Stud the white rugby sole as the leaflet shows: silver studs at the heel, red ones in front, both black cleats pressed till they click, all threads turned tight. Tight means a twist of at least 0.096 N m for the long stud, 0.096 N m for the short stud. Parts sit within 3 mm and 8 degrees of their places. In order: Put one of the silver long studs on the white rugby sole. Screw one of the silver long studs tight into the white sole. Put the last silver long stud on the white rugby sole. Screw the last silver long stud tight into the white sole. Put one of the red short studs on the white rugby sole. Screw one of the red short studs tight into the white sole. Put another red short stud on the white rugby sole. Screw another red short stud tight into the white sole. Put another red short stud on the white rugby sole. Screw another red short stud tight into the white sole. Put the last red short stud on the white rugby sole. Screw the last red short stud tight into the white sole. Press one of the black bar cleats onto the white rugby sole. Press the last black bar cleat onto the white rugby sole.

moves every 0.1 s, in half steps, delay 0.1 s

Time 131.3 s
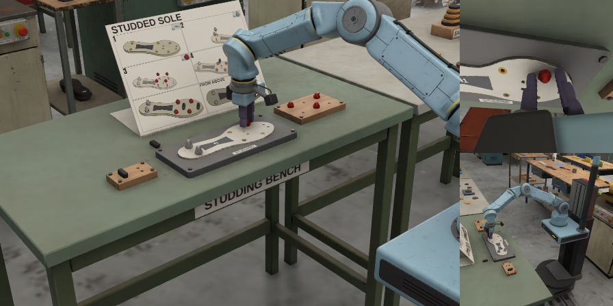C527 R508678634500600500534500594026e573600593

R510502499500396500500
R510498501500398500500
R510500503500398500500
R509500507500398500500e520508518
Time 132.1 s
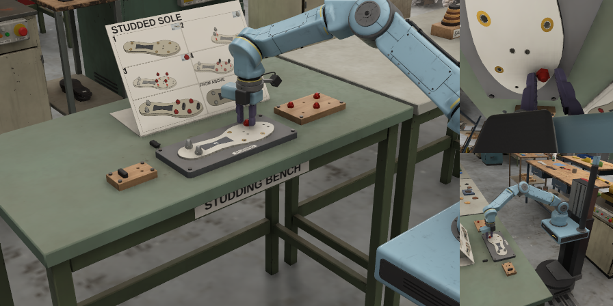C527 R511678635500600500416500555024e578602598

R500500502
hold
hold
hold
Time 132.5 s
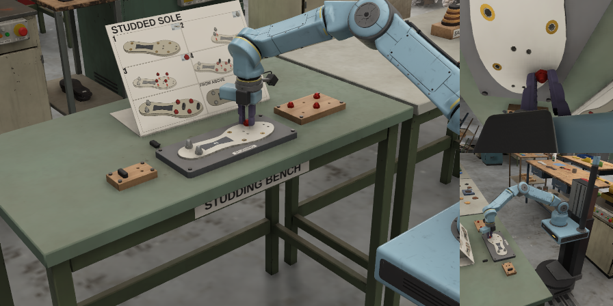C527 R510678636500600500413500549016e578602598

R500500498500524500500
R498500496500562500500
R496500496500588500500
R494500497500598500500
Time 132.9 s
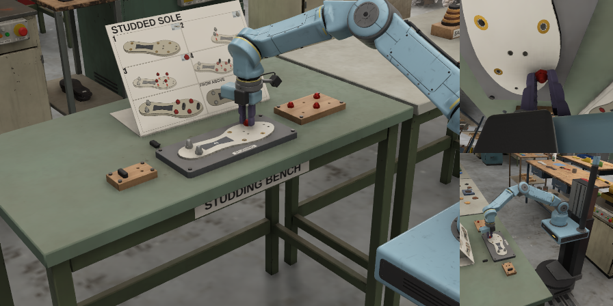C527 R510678635500600500432500573016e577601596

R494500497500600500500
R492500497500602500500
R492500499500604500500e487500489
R492500501500606500500
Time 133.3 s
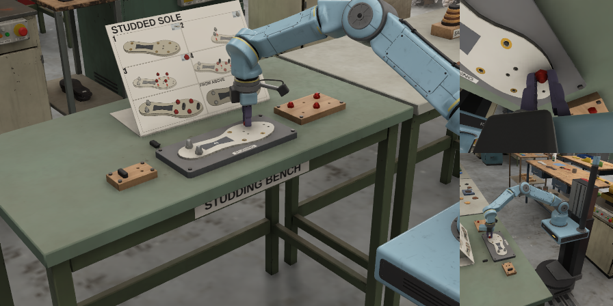C527 R509678635500600500503500600016e573600593

R494500503500606500500
R494500505500606500500
R494500505500604500500
R495500507500606500500
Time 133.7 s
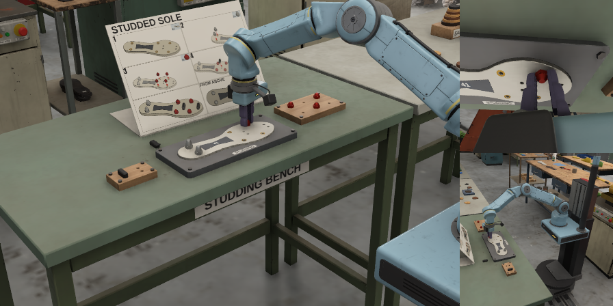C527 R507678635500600500567500574016e570600591

R497500506500608500500
R499500508500608500500e489502491
R501500508500610500500e489502491
R501500508500610500500e487502489
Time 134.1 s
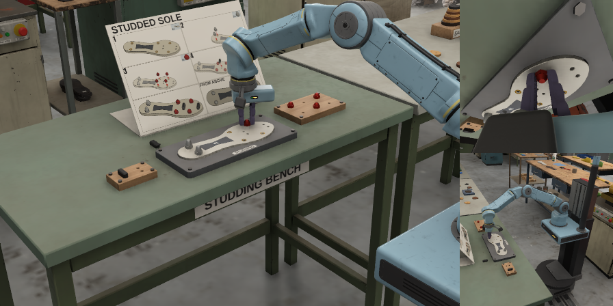C527 R507678637500600500600500501016e567601588

R503500506500610500500e487500487
R505500506500610500500
R507500505500610500500
R506500503500604500500
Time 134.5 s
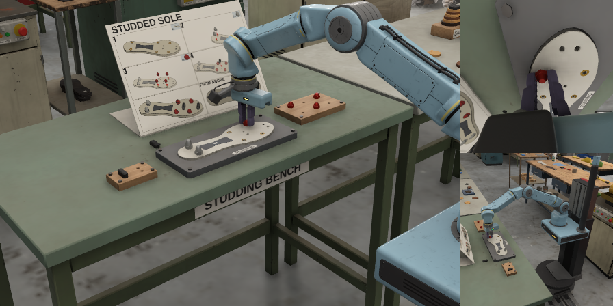C527 R507678638500600500559500419016e563601585

R506500503500592500500
R504500502500570500500
R504500500500536500500
hold
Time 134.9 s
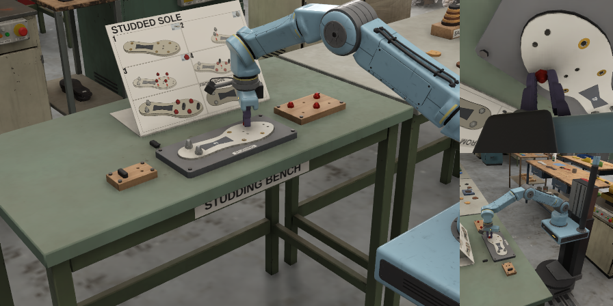C527 R509678639500600500502500400016e561600582

R500500500
hold
hold
R500500500500500500510
hold
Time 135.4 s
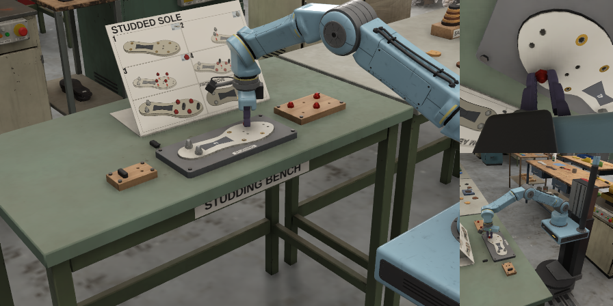C527 R509678639500600500501500400016e561600582

hold
hold
R498500500500492500500
R496500504500476500500
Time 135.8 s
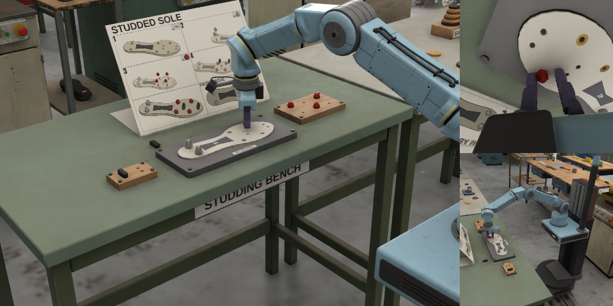C527 R509678639500600500503500400026e561600582

R495500507500452500500
R492500503500422500500
R492500497500400500500e514504517
R491500495500394500500e514504517
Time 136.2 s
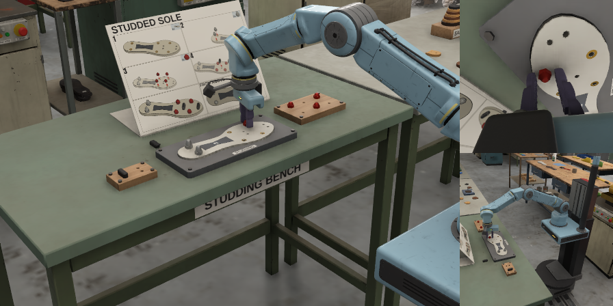C527 R507678639500600500555500416026e563602585

R493500493500394500500e511502513
R493500489500392500500e511500511
R495500488500390500500e513498511
R499500490502388500500e515496511
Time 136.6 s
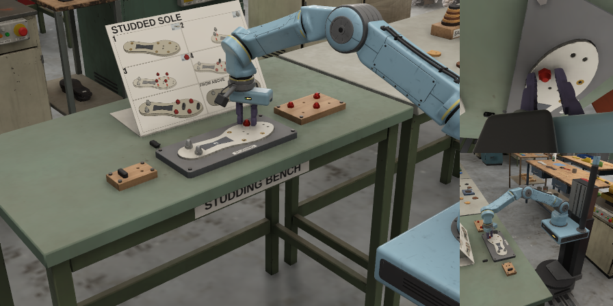C527 R506678638500600499597500474026e565602587

R501500488502390500500
R505500487500388500500
R505500489500388500500
R507500493500392500500
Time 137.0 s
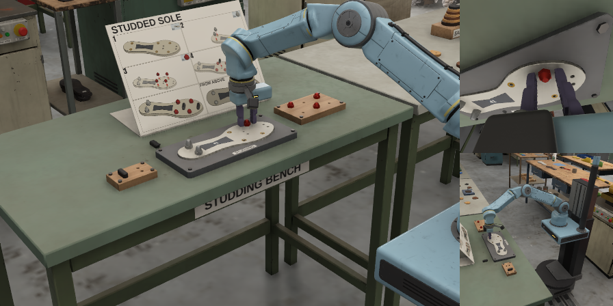C527 R506678635500600500577500564026e569600590

R509498493500394500500
R512500495500394500500
R510500497500394500500
R510500501500396500500
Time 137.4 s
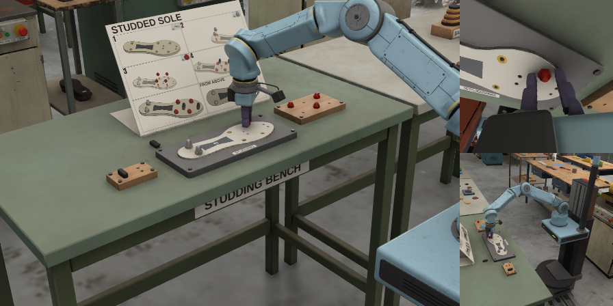C527 R508678634500600500506500600026e574600593

R510500503500398500500e522504520
R513500505500398500500e522506520
R511500505500400500500e520506516
R505500506500412500500
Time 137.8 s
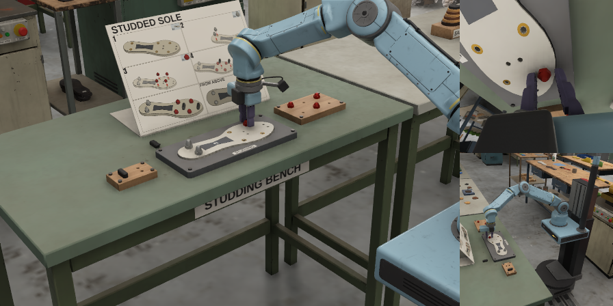C527 R511678634500600500434500575026e578601597

R499500508500434500500
R497502506500460500474
R498500502500484500500
hold
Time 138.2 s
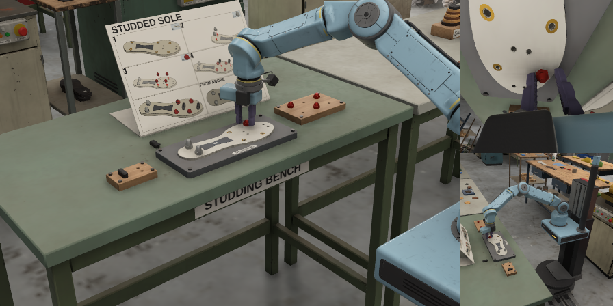C527 R511678636500600500413500549023e578602598

hold
hold
R500500500
R498500500500524500500e493494491
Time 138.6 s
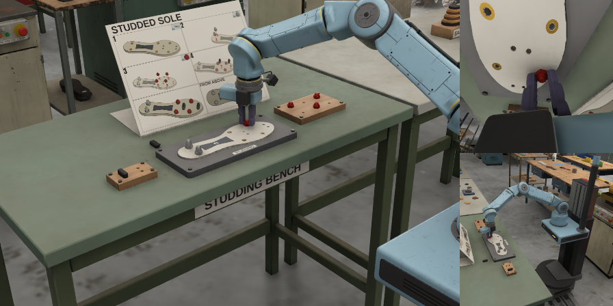C527 R511678636500600500413500549016e578602598

R496500496500566500500
R495500494500594500500
R496500496500602500500
R494500497500602500500
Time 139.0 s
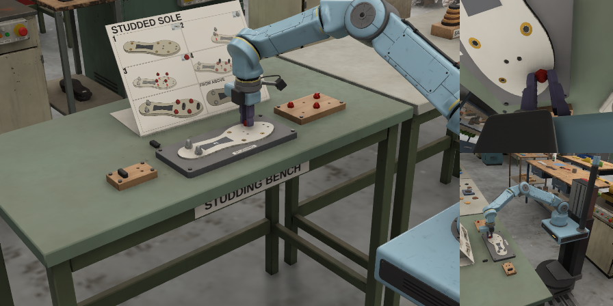C527 R510678635500600499457500590016e575600595

R492500499500602500500
R492500501500600500500
R492500503500604500500
R494500503500606500500
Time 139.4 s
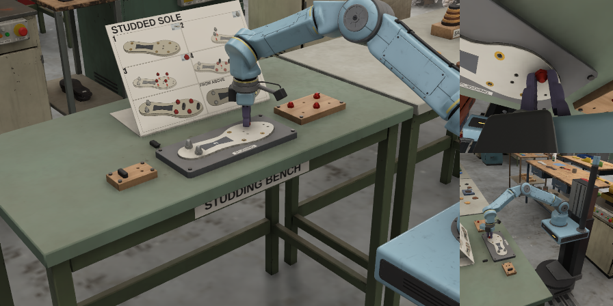C527 R508678635500600499534501594016e571600591

R494500503500606500500
R494500505500608500500
R495500507500608500500
R497500506500608500500
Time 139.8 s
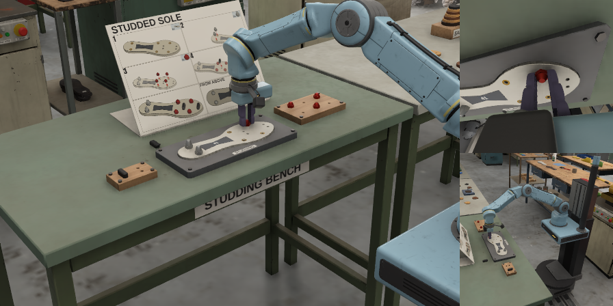C527 R507678636500600500588501548016e568600589

R499500508500606500500
R501500508500606500500
R503500508500608500500
R503500506500606500500
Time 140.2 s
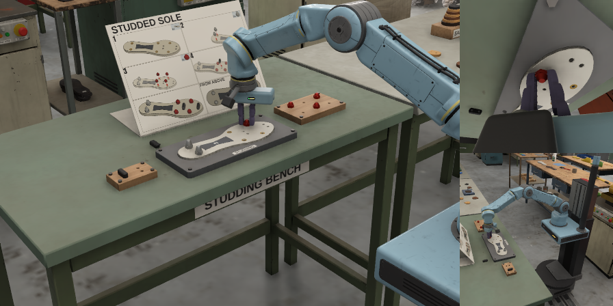C527 R507678638500600500591500459016e563600585

R505500506500606500500
R507500505500606500500e491500491
R506500503500600500500
R506500503500582500500
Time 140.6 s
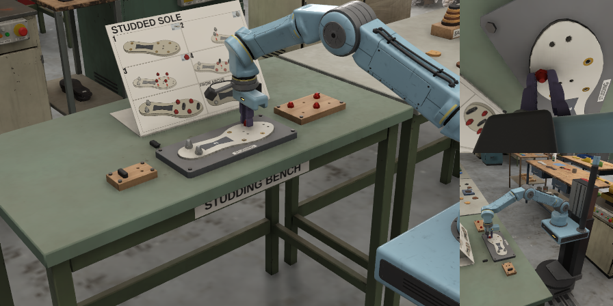C527 R508678639500600500535500406016e560600582

R504500502500560500500
R502500502500544500500
R502500500500530500500
R502500500500514500500
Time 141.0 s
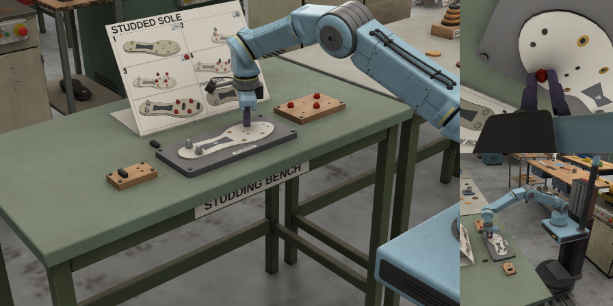C527 R509678639500600500502500400016e559600580

hold
hold
R500500500500502500510
hold
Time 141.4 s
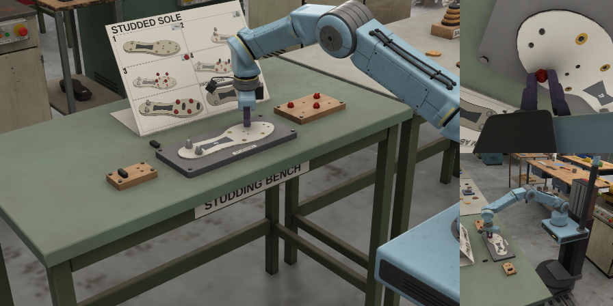C527 R509678639500600500499500400019e559600580

hold
hold
R500500502
R498498504
R499498506
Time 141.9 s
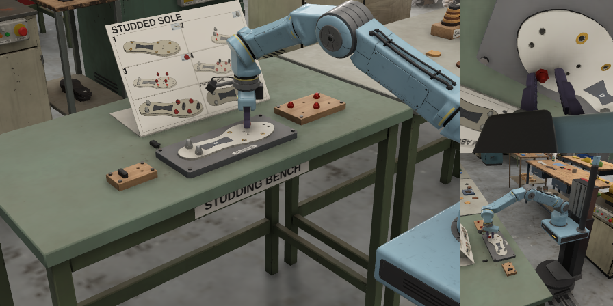C527 R509678639500600500498500400026e559600580

R501498506
hold
hold
hold
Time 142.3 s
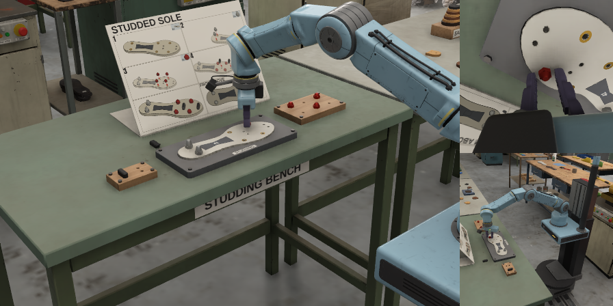C527 R509678640500600500498500400026e559601581

R500494500
R500488500
R500480500502492502500
R500474500507480505500
R502468504513464509500
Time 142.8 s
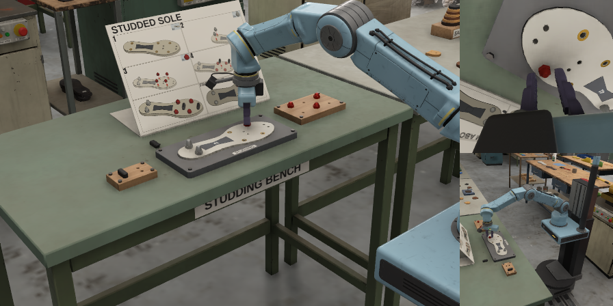C527 R509675640499600501503501400026e560598580

R505464508517448512500
R516466519523430510500
R527472529529416507500
R536480537530410499500e560460520
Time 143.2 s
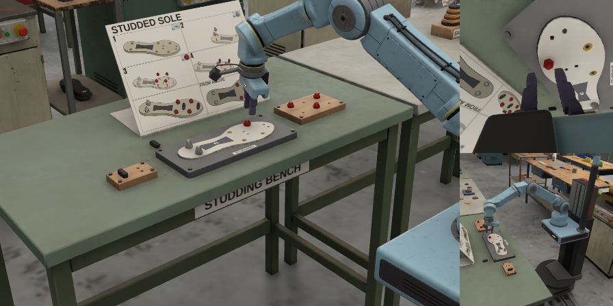C527 R511668643488598514546518413026e569586579

R542486540529410493500
R544492542527408485500
R546496542522408480500
R548502541520408476500
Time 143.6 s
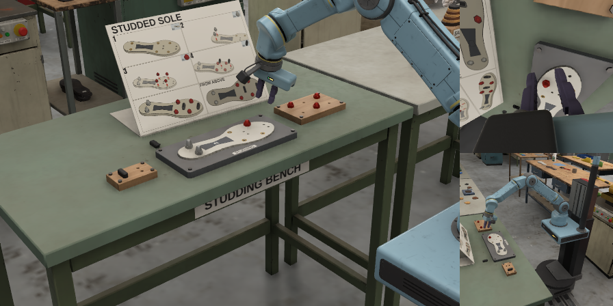C527 R521665652481596523591526468026e581583586

R550506541518410474500
R544510536511414473500e542522542
R539512530505418471500
R537514526497422474500
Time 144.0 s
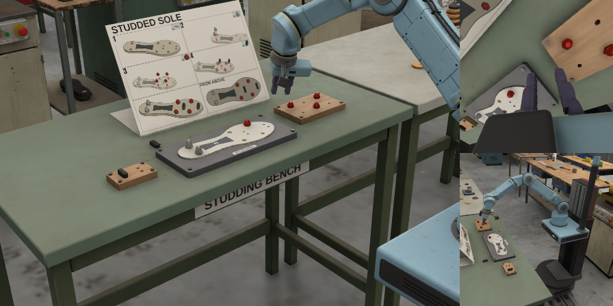C527 R530666659484596522596510528026e588585592

R530514519491424475500
R526516516490428477500
R519518512486436481500
R515518509484446483500
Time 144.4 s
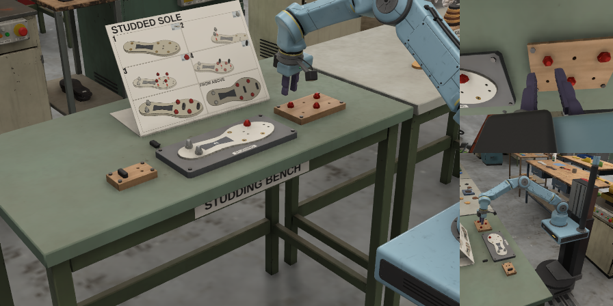C527 R537669664494599509560496580026e591596601

R506516503487464489500
R502510498491478495500
hold
hold
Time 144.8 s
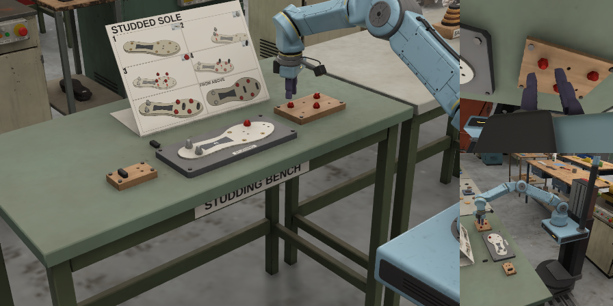C527 R539672665500600500539500592026e589602604

hold
R500510502
R500520500
R500528500
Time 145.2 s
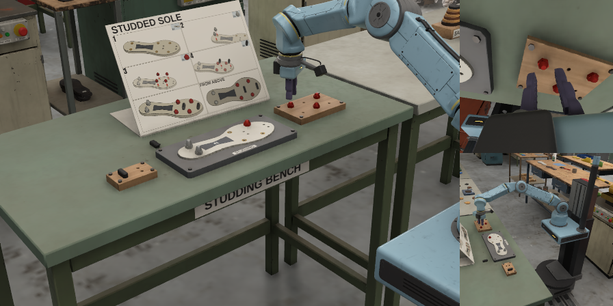C527 R539674665500600500539500592026e589603604

R500526502
R503522506
R503516506
hold
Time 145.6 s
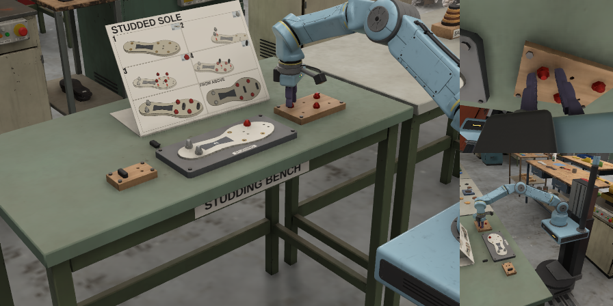C527 R539679665500600500539500592026e589605605

R500502502
R500500500500500500474
hold
hold
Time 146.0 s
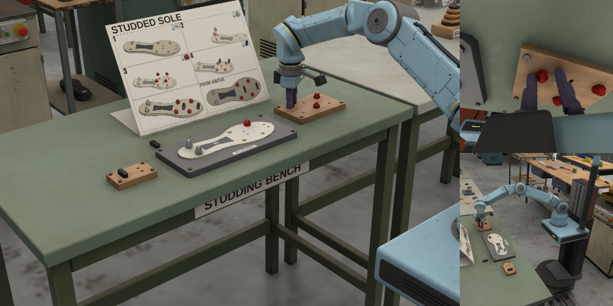C527 R539680666500600500539500592025e589606605

hold
hold
hold
hold
